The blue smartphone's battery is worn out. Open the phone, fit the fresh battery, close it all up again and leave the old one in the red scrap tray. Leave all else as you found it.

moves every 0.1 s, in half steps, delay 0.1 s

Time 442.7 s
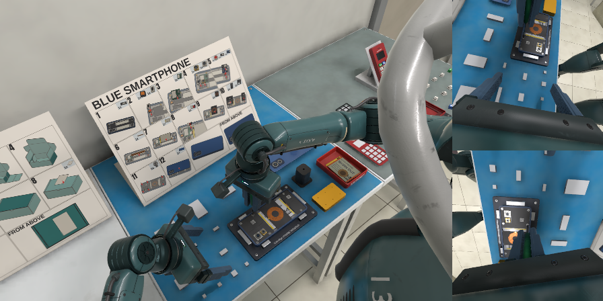C548 R507668352500600501422499563012e576630377 L484671327553576537558500418100e453632231

hold
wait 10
R502498501
R503490500498494499500
R501488498498454499500
R500494500500410500500e495456527
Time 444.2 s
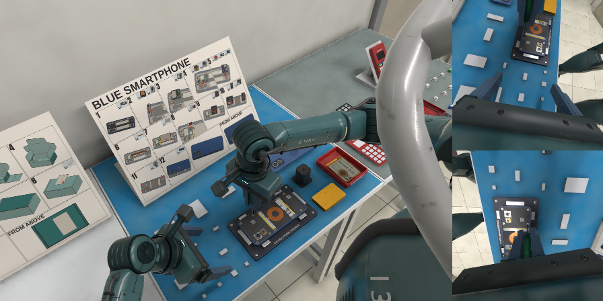C548 R507668352500600500422500562012e576630378 L484672327553576537558500418100e453632231

R500500500500388500500
R502500501500384500500
R501502498500384500500
R501500498500384500500
R500500500500382500500
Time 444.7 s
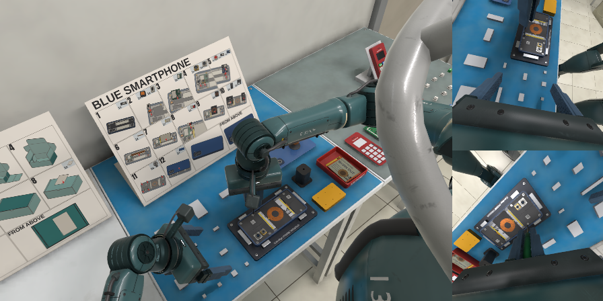C548 R507667352500600501407500464012e575620383 L484671327553576537558500418100e453633231

R500500500500382500500
R502500501500384500500
R502500501498384499500
R502500501498384499500
R499498502500382500500
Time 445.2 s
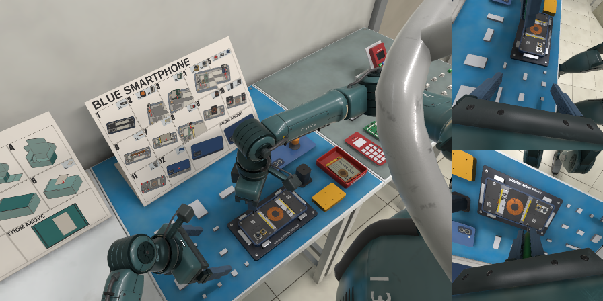C548 R508667352500600500476500403012e575616385 L484671327553576537558500418100e453633231

R500498503500382500500
R500500503500382500500
R499502502500384500500
R500504500500392500500
R500508500500430500500
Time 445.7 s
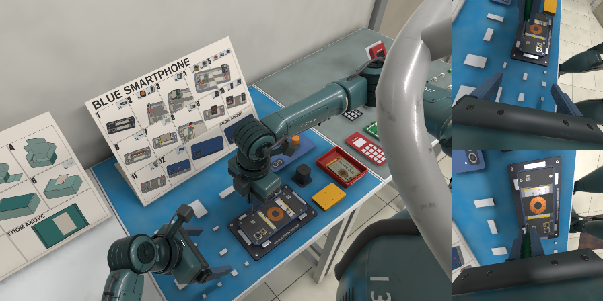C548 R508667352500600500573500432012e574611387 L484672327553576537558500418100e453633231

R500512500498472499500
R500510500
R500506500500500500500
hold
hold
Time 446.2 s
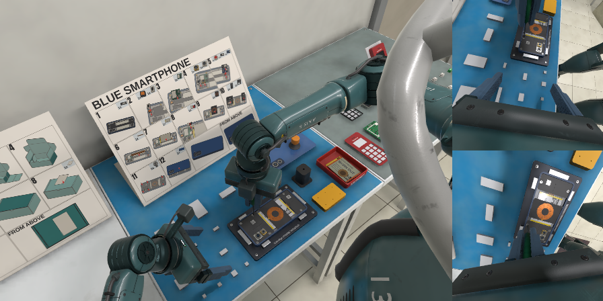C548 R507668353500600500591500459012e574610387 L484671327553576537558500418100e453632231

hold
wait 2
R501508498500546500500
R501508498500590500500
R501508498500610500500e504514495
R501508498500612500500
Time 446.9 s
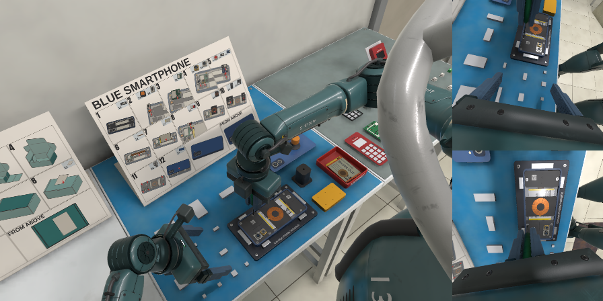C548 R508668352500600500568500426012e574612387 L484671327553576537558500418100e453633231

R501508496500612500500
R501508496500612500500
R500508497500612500500
R500508497497612500500
R501508498499614502500
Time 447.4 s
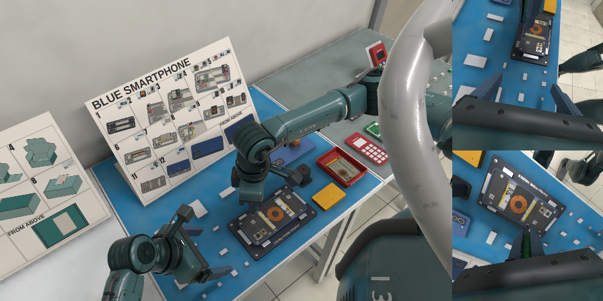C548 R507668352500600501475501403012e574616385 L484672327553576537558500418100e453632231

R500510497500614500500
R498510499500612500500
R498510499498612499500
R498510499499612502500
R500508500500614500500
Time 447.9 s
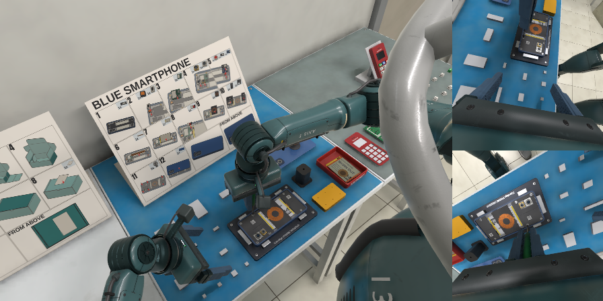C548 R507668352500600501405501469012e575622383 L484671327553576537558500418100e453632231

R500508500500612500500
R499508502500610500500
R499508502500594500500
R499508502500574500500
R502508501500544500500e504506498
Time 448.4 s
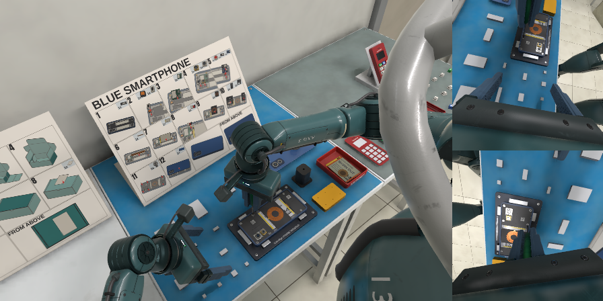C548 R507668352500600500417500556012e575628379 L484671327553576537558500418100e453632231

hold
hold
R500508500500502500500
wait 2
R500498500
R500490500500494500500
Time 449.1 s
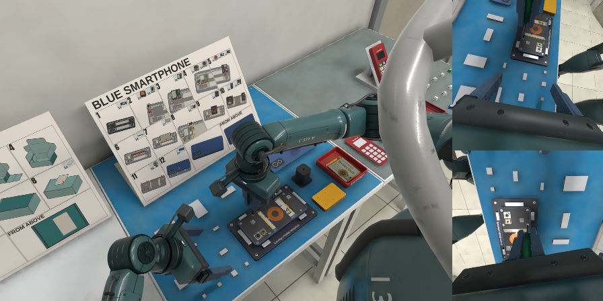C548 R507668352500600501425500566012e575628379 L484671327553576537558500418100e453633231

R501488498500454500500
R500490497500410500500
R497494497500386500500
R497496497498382499500
R497498497498382499500
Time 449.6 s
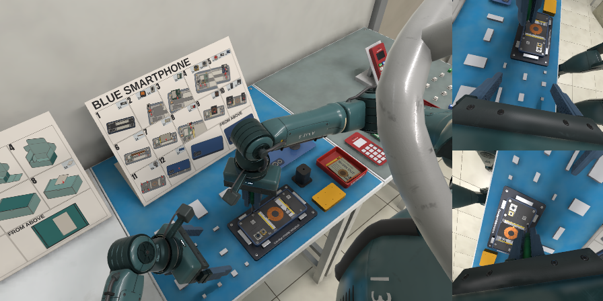C548 R507666351500600501402500519012e574624381 L484671327553576537558500418100e453633231

R495498496500384500500
R494498495500382500500
R492498494500382500500
R492500494499382502500
R492500494499384502500
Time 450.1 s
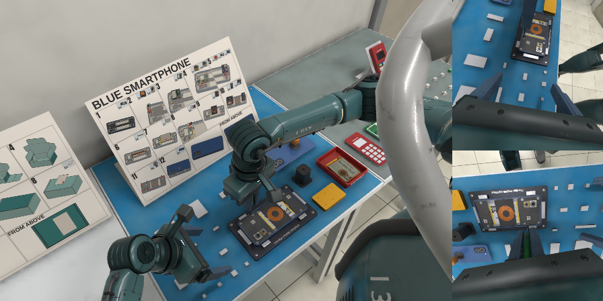C548 R505666350500600501445501417012e571617384 L484672327553576537558500418100e453633231

R491500495500382500500
R490500494500382500500
R490500494500382500500
R491500495500382500500
R491500495500382500500
